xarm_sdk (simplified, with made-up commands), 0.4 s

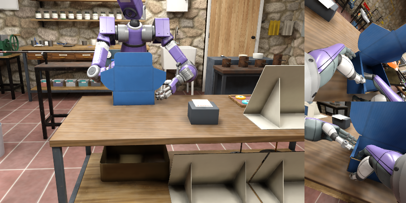R 479 49 22, 4 33 -94, 100 -10 1, 34, tips 15 23 124, 23 72 126, 4 71 125, -12 70 121. L 544 85 69, -12 -96 -27, -96 4 28, 83, tips 20 -1 126, 22 -98 126, 4 -99 125, -12 -100 121. Base. Camera 1902 -138 416, -95 14 -29, 14 99 1
right.set_servo_cartesian([478.6, 49.4, 22.0, 179.4, -19.6, 84.6])
right.set_gripper_position(300)
right.move_thumb(15.4, 22.6, 124.2)
right.move_index(23.2, 72.0, 125.7)
right.move_middle(4.1, 71.1, 125.2)
right.move_ring(-11.7, 69.7, 120.6)
left.set_servo_cartesian([543.6, 84.5, 68.7, 133.1, -67.1, -47.8])
left.set_gripper_position(734)
left.move_thumb(20.4, -0.8, 125.6)
left.move_index(21.5, -98.4, 125.7)
left.move_middle(3.8, -98.9, 125.2)
left.move_ring(-12.2, -99.6, 121.2)
base.move(0.0, 0.0, 0.0)

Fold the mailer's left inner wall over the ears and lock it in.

right.set_servo_cartesian([477.1, 51.2, 19.7, 179.9, -19.8, 85.0])
right.set_gripper_position(290)
right.move_thumb(15.4, 22.7, 124.2)
right.move_index(23.4, 68.7, 124.9)
right.move_middle(4.2, 70.8, 125.4)
right.move_ring(-13.8, 74.1, 122.6)
left.set_servo_cartesian([543.6, 75.2, 70.5, 141.6, -57.4, -47.7])
left.set_gripper_position(783)
left.move_thumb(16.3, 4.9, 124.7)
left.move_index(21.8, -98.2, 125.8)
left.move_middle(3.8, -99.0, 125.2)
left.move_ring(-12.2, -99.7, 121.2)
base.move(-0.1, 0.0, 0.0)
